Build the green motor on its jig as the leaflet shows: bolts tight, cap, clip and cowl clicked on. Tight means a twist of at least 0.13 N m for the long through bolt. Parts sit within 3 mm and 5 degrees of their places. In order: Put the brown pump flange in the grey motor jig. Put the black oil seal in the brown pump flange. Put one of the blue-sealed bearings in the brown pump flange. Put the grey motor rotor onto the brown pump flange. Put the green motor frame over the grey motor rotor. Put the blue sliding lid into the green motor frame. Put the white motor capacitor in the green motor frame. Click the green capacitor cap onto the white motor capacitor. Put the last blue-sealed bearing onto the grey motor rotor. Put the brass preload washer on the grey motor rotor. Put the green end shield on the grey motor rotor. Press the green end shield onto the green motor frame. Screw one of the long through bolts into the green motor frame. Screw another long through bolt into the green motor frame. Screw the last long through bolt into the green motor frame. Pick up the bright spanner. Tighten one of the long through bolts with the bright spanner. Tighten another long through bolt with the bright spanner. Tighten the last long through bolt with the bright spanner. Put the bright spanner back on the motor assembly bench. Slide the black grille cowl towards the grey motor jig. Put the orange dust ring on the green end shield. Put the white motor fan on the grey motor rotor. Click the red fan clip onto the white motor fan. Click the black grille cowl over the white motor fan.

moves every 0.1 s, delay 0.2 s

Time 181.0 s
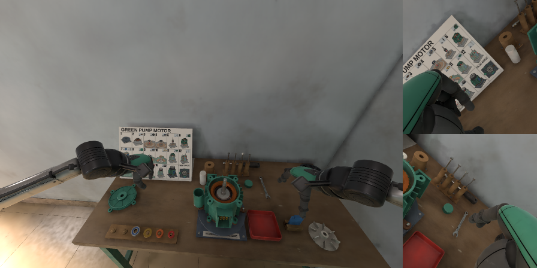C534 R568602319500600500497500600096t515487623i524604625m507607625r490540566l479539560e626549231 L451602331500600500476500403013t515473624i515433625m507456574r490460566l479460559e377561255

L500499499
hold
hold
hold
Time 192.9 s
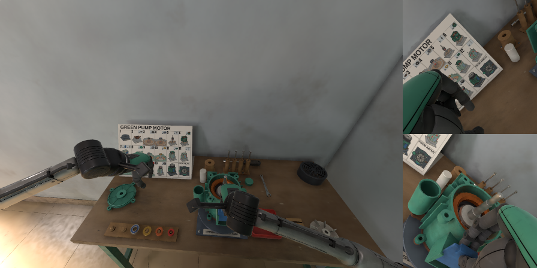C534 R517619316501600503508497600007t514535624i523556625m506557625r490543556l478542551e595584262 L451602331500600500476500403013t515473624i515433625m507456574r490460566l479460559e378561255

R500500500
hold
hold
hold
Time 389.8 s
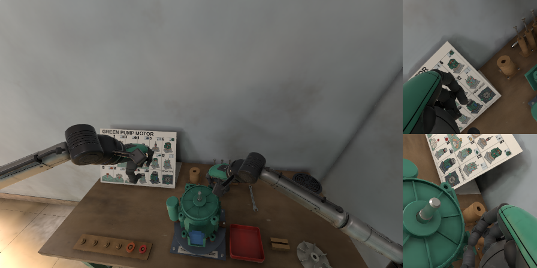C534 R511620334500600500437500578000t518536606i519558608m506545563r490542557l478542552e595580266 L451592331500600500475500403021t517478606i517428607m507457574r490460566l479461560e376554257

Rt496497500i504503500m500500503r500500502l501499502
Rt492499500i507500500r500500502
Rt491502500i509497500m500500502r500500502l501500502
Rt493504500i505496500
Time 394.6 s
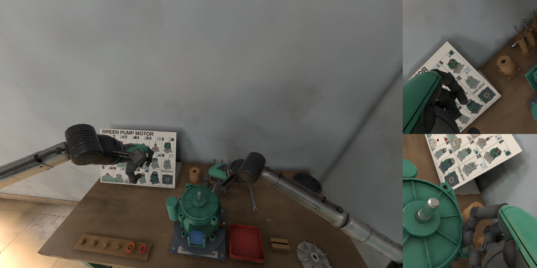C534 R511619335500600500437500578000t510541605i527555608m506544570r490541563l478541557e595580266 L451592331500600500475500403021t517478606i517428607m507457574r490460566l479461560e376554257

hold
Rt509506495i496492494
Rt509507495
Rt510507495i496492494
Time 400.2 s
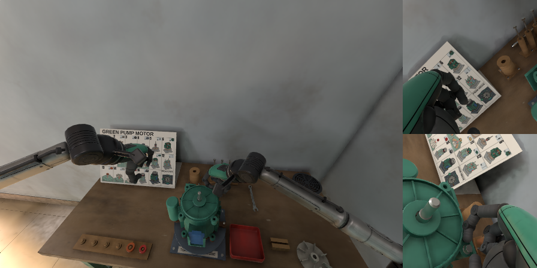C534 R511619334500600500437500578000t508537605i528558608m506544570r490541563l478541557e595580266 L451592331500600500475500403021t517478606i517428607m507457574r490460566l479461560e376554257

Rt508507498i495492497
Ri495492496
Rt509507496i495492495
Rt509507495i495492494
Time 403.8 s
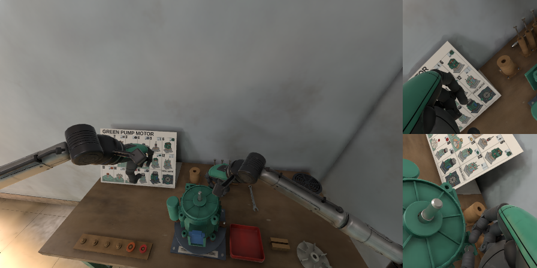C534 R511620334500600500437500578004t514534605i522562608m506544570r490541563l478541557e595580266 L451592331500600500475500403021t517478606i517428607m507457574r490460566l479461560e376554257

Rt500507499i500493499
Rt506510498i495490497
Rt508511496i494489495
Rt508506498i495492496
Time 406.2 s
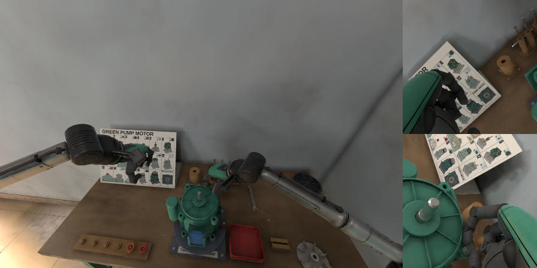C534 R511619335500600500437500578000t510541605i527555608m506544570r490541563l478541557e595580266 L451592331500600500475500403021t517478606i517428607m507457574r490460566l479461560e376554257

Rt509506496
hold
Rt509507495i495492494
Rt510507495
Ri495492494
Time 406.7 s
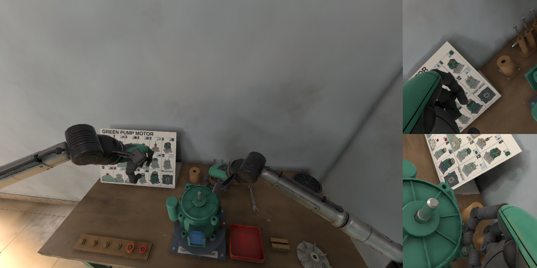C534 R511619335500600500437500578000t511540605i526555608m506544570r490541563l478541557e595580266 L451592331500600500475500403021t517478606i517428607m507457574r490460566l479461560e376554257

Rt510508494
Ri498491495
Rt506496501i498502501
Rt506494501i499505501
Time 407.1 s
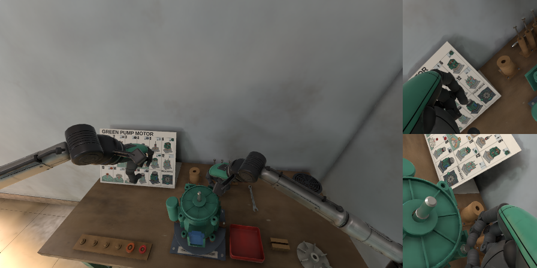C534 R512619335500600500437500578000t514540605i520556607m506544570r490541563l478541557e595580266 L451592331500600500475500403021t517478606i517428607m507457574r490460566l479461560e376554257

Rt506494501i499507501
Rt501497500i500505500
Rt494499500i505502500
Rt489501500i509498500
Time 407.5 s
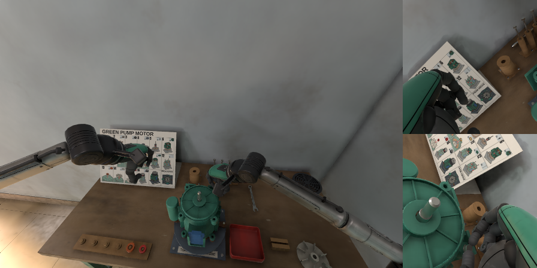C534 R511620334500600500437500578004t520534606i518561608m506544570r490541563l478541557e595580266 L451592331500600500475500403021t517478606i517428607m507457574r490460566l479461560e376554257

Rt489503500i509496500
Rt494504500i505495500
Rt502507498i499493498
Rt507510497i495490496
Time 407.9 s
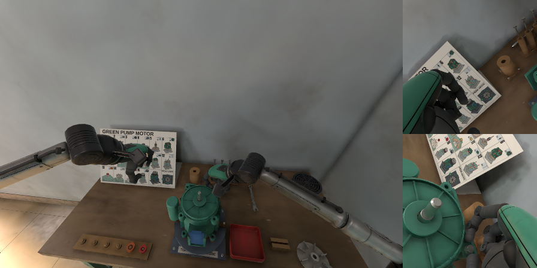C534 R511620334500600500437500578002t508536606i527559608m506544570r490541563l478541557e595580266 L451592331500600500475500403021t517478606i517428607m507457574r490460566l479461560e376554257

Rt508511496i494489495
Rt508507498i495492496
Rt508507497
Rt509507496
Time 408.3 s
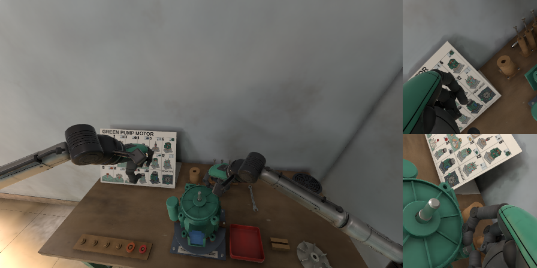C534 R511619335500600500437500578000t510540605i527555608m506544570r490541563l478541557e595580266 L451592331500600500475500403021t517478606i517428607m507457574r490460566l479461560e376554257

Rt509507495
Rt510508495
Rt510508494i497491494
hold
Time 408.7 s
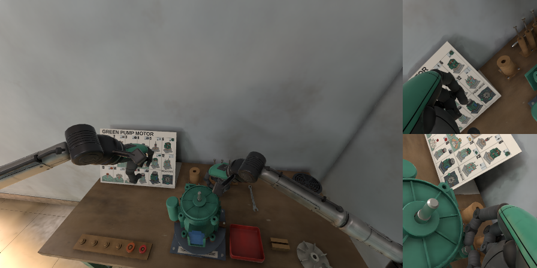C534 R511619335500600500437500578000t511540606i524556609m506544570r490541563l478541557e595580266 L451592331500600500475500403021t517478606i517428607m507457574r490460566l479461560e376554257

Ri497491494
hold
Rt507496501i496503500
Rt507494500i497506500
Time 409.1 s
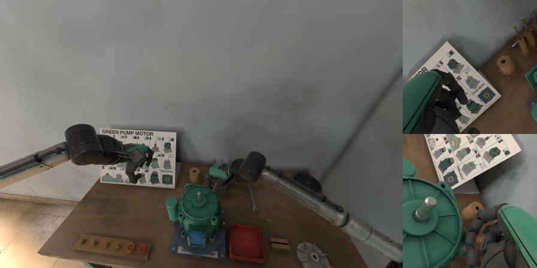C534 R511619335500600500437500578000t513539605i522556608m506544570r490541563l478541557e595580266 L451592331500600500475500403021t517478606i517428607m507457574r490460566l479461560e376554257

Rt506494500i498507500
Rt498498500i503504500
R500499500t491500500i508500500
Rt488502500i510496500
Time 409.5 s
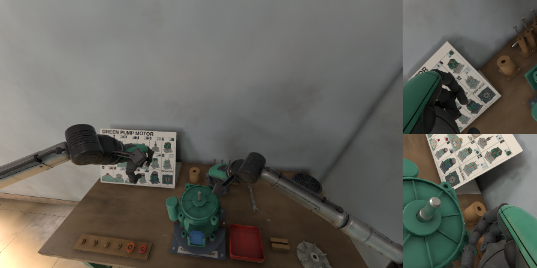C534 R511620334500600500437500578005t520534605i518562608m506544570r490541563l478541557e595580266 L451592331500600500475500403021t517478606i517428607m507457574r490460566l479461560e376554257

Rt491504500i506495500
Rt498506500i501494499
Rt505509498i496491497
Rt509511496i494489495
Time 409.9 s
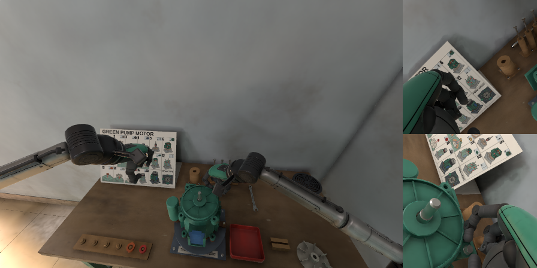C534 R511619334500600500437500578001t508536605i528559608m506544570r490541563l478541557e595580266 L451592331500600500475500403021t517478606i517428607m507457574r490460566l479461560e376554257

Rt508506497i495492496
Rt508506497
Rt509506496
hold
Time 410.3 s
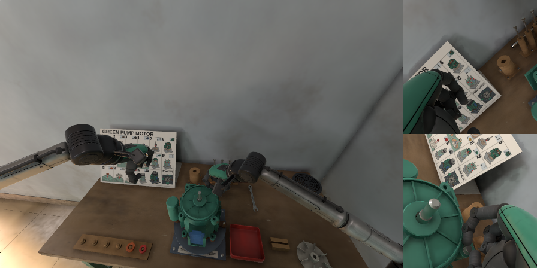C534 R511619334500600500437500578000t510541605i526555608m506544570r490541563l478541557e595580266 L451592331500600500475500403021t517478606i517428607m507457574r490460566l479461560e376554257

Rt511507495i496491494
hold
Rt512508494i496491494
hold
hold
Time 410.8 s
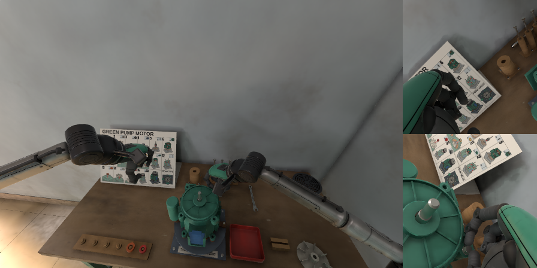C534 R511619335500600500437500578000t512539606i523556608m506544570r490541563l478541557e595580266 L451592331500600500475500403021t517478606i517428607m507457574r490460566l479461560e376554257

Rt506497500i498502500
Rt506495500i497505500
Rt506494500i498506500
Rt500497500i501504500
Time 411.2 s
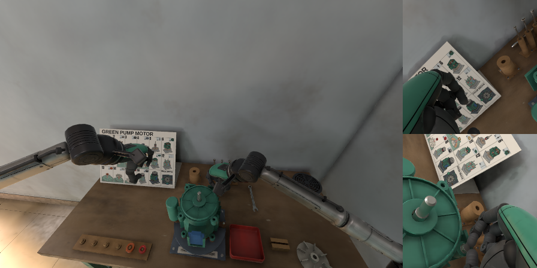C534 R512619335500600500437500578000t515537605i519557608m506544570r490541563l478541557e595580266 L451592331500600500475500403021t517478606i517428607m507457574r490460566l479461560e376554257

Rt493499500i506501500
Rt489501500i510498500
Rt489503500i508496500
R500499500t495505500i503495499
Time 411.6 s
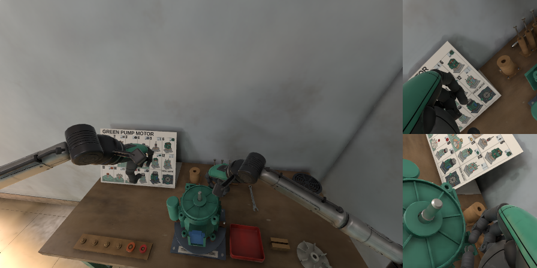C534 R511619334500600500437500577005t517533605i521562608m506544570r490541563l478541557e595580266 L451592331500600500475500403021t517478606i517428607m507457574r490460566l479461560e376554257

Rt503508499i498492498
Rt508511497i494489496
Rt509508497
hold
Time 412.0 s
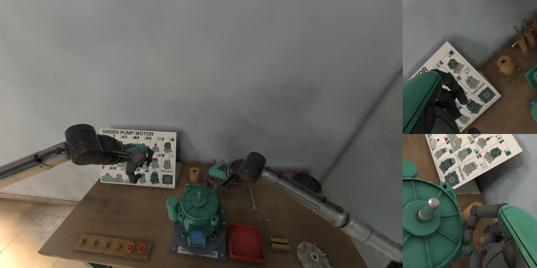C534 R511619334500600500437500578000t509539605i527556607m506544570r490541563l478541557e595580266 L451592331500600500475500403021t517478606i517428607m507457574r490460566l479461560e376554257

Rt509507496
Ri496492495
Rt511507495
Rt511508494i496491494
Rt512508494i496491494
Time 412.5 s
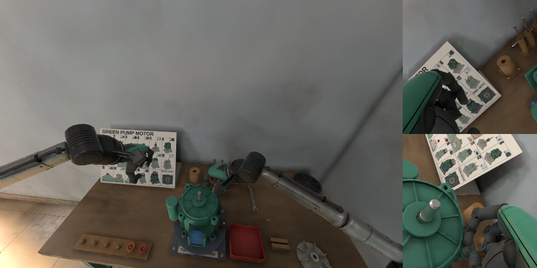C534 R511619334500600500437500577000t509540606i525556608m506544570r490541563l478541557e595580266 L451592331500600500475500403021t517478606i517428607m507457574r490460566l479461560e376554257

Rt511509494
hold
Rt506498500i500502501
Rt506496500i500504501
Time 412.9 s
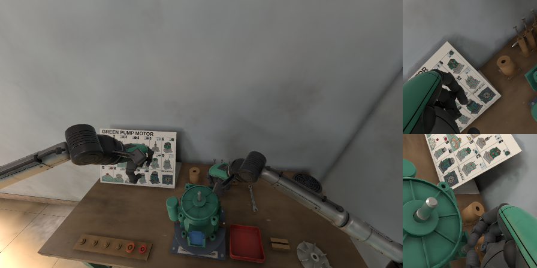C534 R511619335500600500437500578000t514539606i519556608m506544570r490541563l478541557e594580266 L451592331500600500475500403021t517478606i517428607m507457574r490460566l479461560e376554257

Rt506495500i499507501
Rt502497500
Rt495499500i504502500
Rt490500500i509498500
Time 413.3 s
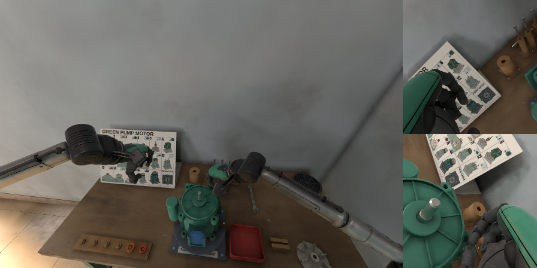C534 R511619334500600500437500577003t520535606i518560608m506544570r490541563l478541557e595580266 L451592331500600500475500403021t517478606i517428607m507457574r490460566l479461560e376554257

Rt489503500i510496500
Rt493504500i506495499
Rt500507499i500493498
Rt506510497i495490496
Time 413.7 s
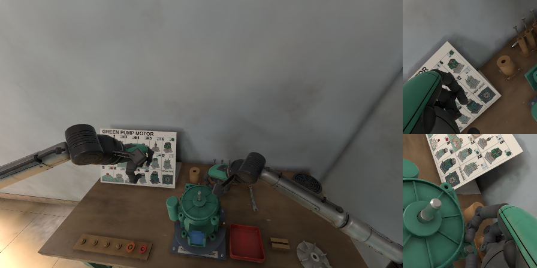C534 R511619334500600500437500578003t511535606i526561609m506544570r490541563l478541557e595580266 L451592331500600500475500403021t517478606i517428607m507457574r490460566l479461560e376554257

Rt508511496i493489495
Rt508507497i495492496
hold
Rt510506496i497492495
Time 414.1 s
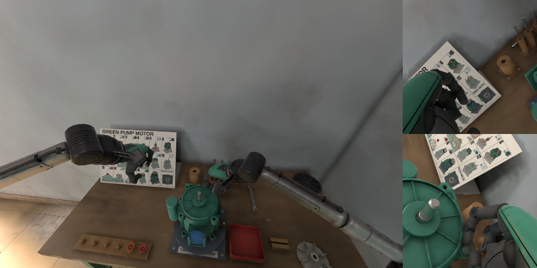C534 R511619334500600500437500578000t508541606i525556608m506544570r490541563l478541557e595580266 L451592331500600500475500403021t517478606i517428607m507457574r490460566l479461560e376554257

Rt510507495i495492494
Rt511507494
hold
Rt509508494i499491495
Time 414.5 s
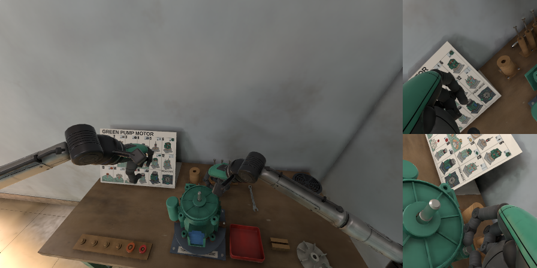C534 R511619335500600500437500578000t511540606i522556608m506544570r490541563l478541557e595580266 L451592331500600500475500403021t517478606i517428607m507457574r490460566l479461560e376554257

hold
Rt508509495
Rt506496500i499503501
Rt507495500i499506501
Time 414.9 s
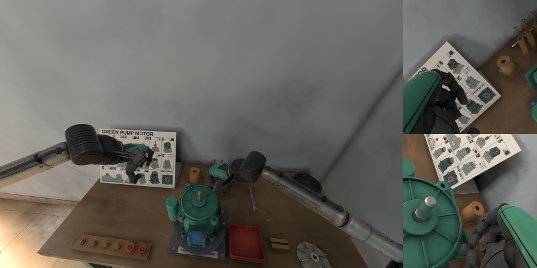C534 R511619335500600500437500578000t514539605i519556607m506544570r490541563l478541557e595580266 L451592331500600500475500403021t517478606i517428607m507457574r490460566l479461560e376554257

Rt506494500i499507501
Rt499497500i502504500
Rt492499500i507500500
Rt488502501i510497500
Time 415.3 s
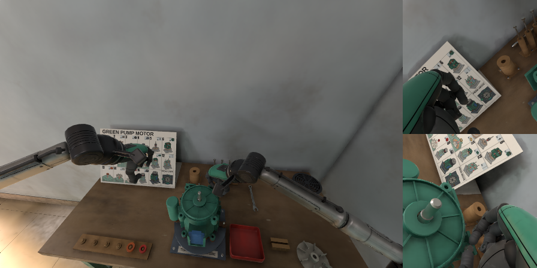C534 R511619334500600500437500577004t520534605i518562608m506544570r490541563l478541557e595580266 L451592331500600500475500403021t517478606i517428607m507457574r490460566l479461560e376554257

Rt490503500i508496500
Rt497506500i502494499
Rt504509497i497491497
Rt508511496i494489495
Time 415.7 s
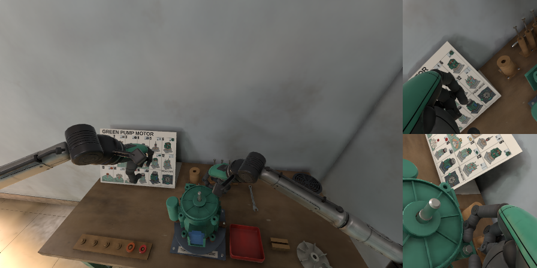C534 R511619334500600500437500578000t508537606i528558608m506544570r490541563l478541557e595580266 L451592331500600500475500403021t517478606i517428607m507457574r490460566l479461560e376554257

Rt508507497
hold
Rt509506496i495492495
hold
Rt509507496
R500501499t510507495i495492494
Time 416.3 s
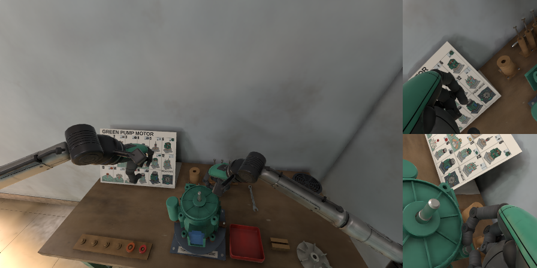C534 R511619334500600500437500577000t510540605i526555608m506544570r490541563l478541557e595580266 L451592331500600500475500403021t517478606i517428607m507457574r490460566l479461560e376554257

hold
Rt511508495
Ri496491494
Rt508497500i495502500
Rt506496500i497504500
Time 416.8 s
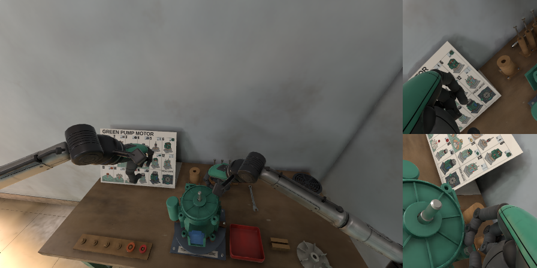C534 R511619334500600500437500577000t510539606i524557608m506544570r490541563l478541557e595580266 L451592331500600500475500403021t517478606i517428607m507457574r490460566l479461560e376554257

Rt504495499i500506500
Rt500497500i502504500
Rt495499500i505501500
Rt492501500i508498500
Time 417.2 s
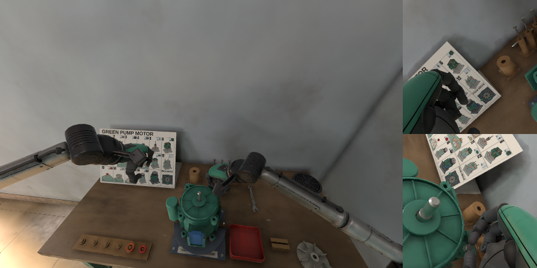C534 R511619334500600500437500577004t517535605i519561608m506544570r490541563l478541557e595580266 L451592331500600500475500403021t517478606i517428607m507457574r490460566l479461560e376554257

Rt491503500i507496500
Rt496504500i504495500
Rt502507499i498493498
Rt507510497i494490496
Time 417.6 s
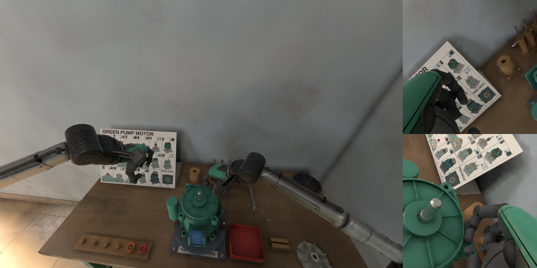C534 R511619334500600500437500578002t509535605i527560608m506544570r490541563l478541557e595580266 L451592331500600500475500403021t517478606i517428607m507457574r490460566l479461560e376554257

Rt508511496i494490495
Rt508506498i495492496
Rt509506497
Rt509506496
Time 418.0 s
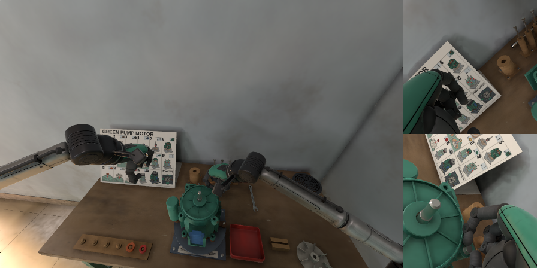C534 R511619334500600500437500578000t509541605i526555608m506544570r490541563l478541557e595580266 L451592331500600500475500403021t517478606i517428607m507457574r490460566l479461560e376554257

Rt510507495
Rt511508495
hold
Rt509509494
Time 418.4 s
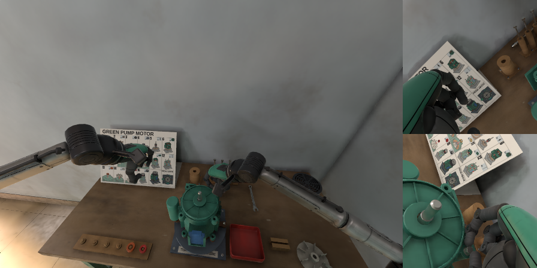C534 R511619334500600500437500577000t511539606i523556609m506544570r490541563l478541557e595580266 L451592331500600500475500403021t517478606i517428607m507457574r490460566l479461560e376554257

hold
hold
Rt506506495i498494495
Rt504499498i498501498
Rt503495500i499506500
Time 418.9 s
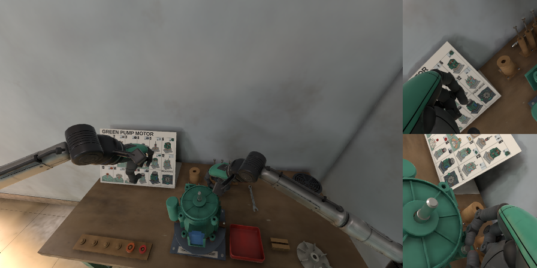C534 R511619335500600500437500578000t513539606i523557609m506544570r490541563l478541557e595580266 L451592331500600500475500403021t517478606i517428607m507457574r490460566l479461560e376554257

hold
Rt502497501i499504501
Rt502498500
Rt503499500i498501500
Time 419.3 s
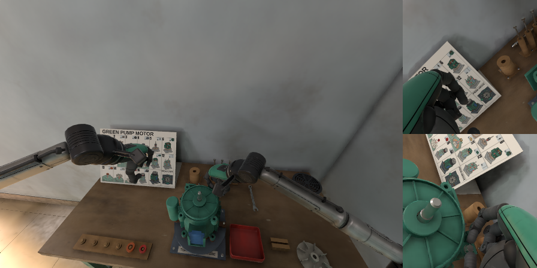C534 R511619334500600500437500577004t516534606i521562608m506544570r490541563l478541557e595580266 L451592331500600500475500403021t517478606i517428607m507457574r490460566l479461560e376554257

Rt499500500i501500500
Rt500499501i499500500m500499502r500500501
Rt500498501i498500500m500499504r500500502l500499501
hold
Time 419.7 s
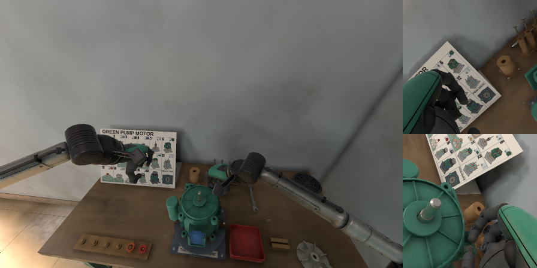C534 R511619334500600500437500578005t517533606i521563608m506544570r490541563l478541557e595580266 L451592331500600500475500403021t517478606i517428607m507457574r490460566l479461560e376554257

Rt500505500i499494499r500499502l501499502
R500500500t500505500m500500501
R500501500i500495500r500499501
Ri500499500
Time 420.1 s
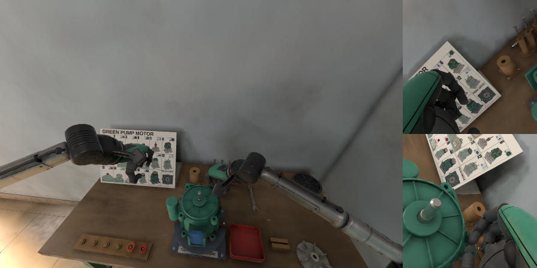C534 R511619334500600500437500578000t517536606i518559608m506543574r490541566l479539559e595580266 L451592331500600500475500403021t517478606i517428607m507457574r490460566l479461560e376554257

Rt501500498i501497498
Rt501504496i501493496m500500497r500500497l500500498
Rt501508495i502490494
Rt501507496i502491495m500500497r500500497l501500497
Rt501509496i502490495m500500497r500500497
R500500499500501500500m500500497r500500497l501500498
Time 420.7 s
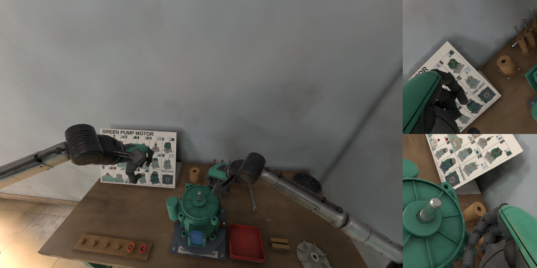C534 R511620334500600500437500578000t518536605i519557607m506543571r490540563l479539557e595580266 L451592331500600500475500403021t517478606i517428607m507457574r490460566l479461560e376554257

R500500499500507500500m500500497r500500497l500500498
R500500499500514500500i502489494m500500497r500500497l500500498
R501500499500519500500
R501500499500520500500m500500497r500501498l500501498
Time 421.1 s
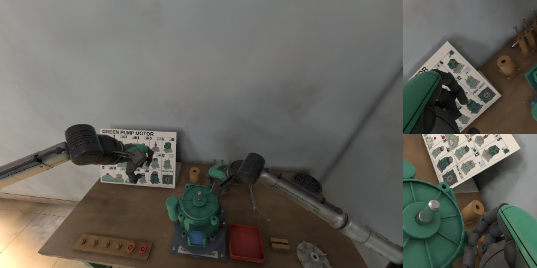C534 R511619334500600500444500583000t517536605i519557608m506543567r490540560l479539554e594581266 L451592331500600500475500403021t517478606i517428607m507457574r490460566l479461560e376554257

R501500499500519500500
R501501499500516500500
R501501499500511500500m500501498r499501499l500501499
hold
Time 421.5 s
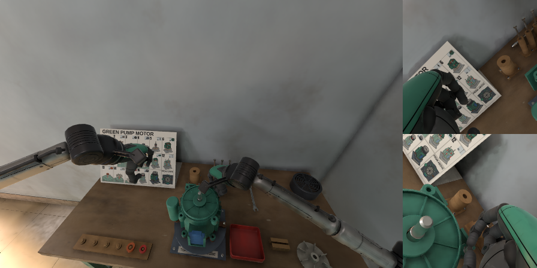C534 R511619334500600500465500593000t516536605i520557608m506543564r490541558l479540552e591584265 L451592331500600500475500403021t517478606i517428607m507457574r490460566l479461560e376554257

hold
Rt503509496m500501500r500501499l500501499
hold
hold
R500500500
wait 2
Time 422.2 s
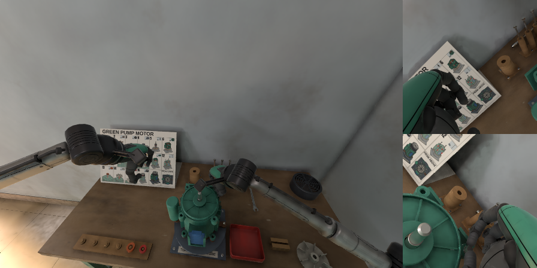C534 R511619334500600500471500596000t516536606i520557608m506545563r490542556l478542551e590585265 L451592331500600500475500403021t517478606i517428607m507457574r490460566l479461560e376554257

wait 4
Rt504509496r500501499
Rt503507497i500491495r500501500
Rt501502499i500497498
Rt500499500i501500500r500499500
Ri501502500
Rt500498500i500503500
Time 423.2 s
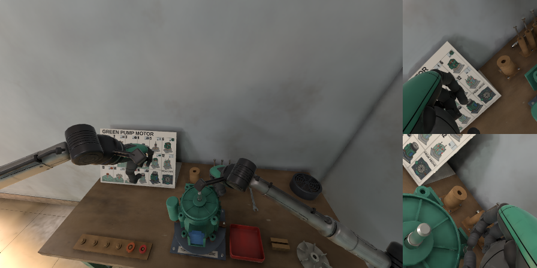C534 R511619334500600500471500596000t516536606i520557608m506545563r490543556l478542551e590585265 L451592331500600500475500403021t517478606i517428607m507457574r490460566l479461560e376554257

Rt500497500i500503500
Rt500494501i499506500m500499502r500500502l500499501
R500499500t501496501m500499505r500500504
Ri498503500m500498507r500499507l501498505
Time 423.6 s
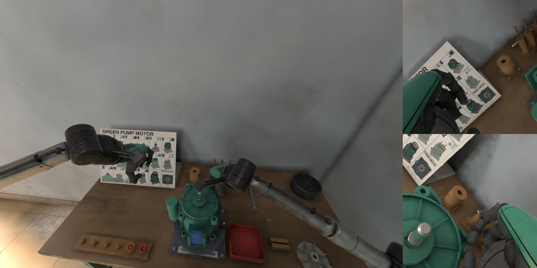C534 R511619334500600500471500596005t516533606i520560608m506545563r490542556l478542551e590585265 L451592331500600500475500403021t517478606i517428607m507457574r490460566l479461560e376554257

Rt501499500i498501500m500499507l500499503
Rm500500506r500500503l501499505
Rr500500502l501499504
Rr500500502l501499504
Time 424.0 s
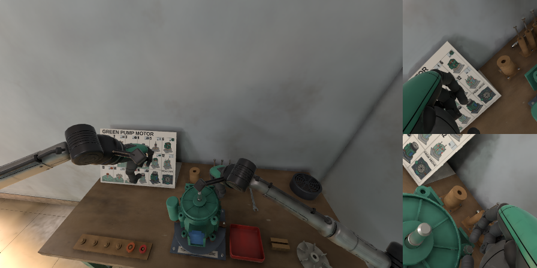C534 R511619334500600500471500596009t517530606i518564608m506543571r490541563l478540555e590585265 L451592331500600500475500403021t517478606i517428607m507457574r490460566l479461560e376554257

Rl500500502
Rr500499501l500500501
Rr500499501
R500492500m500500501 L495500499
R501478501 L485500498
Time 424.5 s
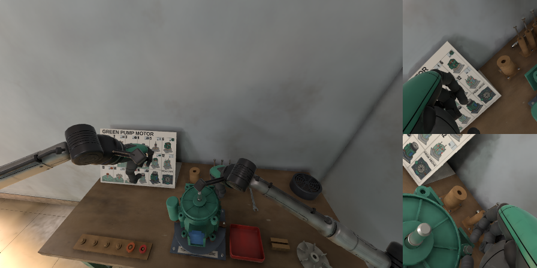C534 R511619334500600500471500596010t517529606i518565608m506544574r490540565l479539559e590585265 L451592331500600500475500403021t517478606i517428607m507457574r490460566l479461560e376554257

R503468511500503500500 L477500497
R508470529500509500500 L476500496
R512478544500514500500 L479500497
R514483551500516500500 L483500498
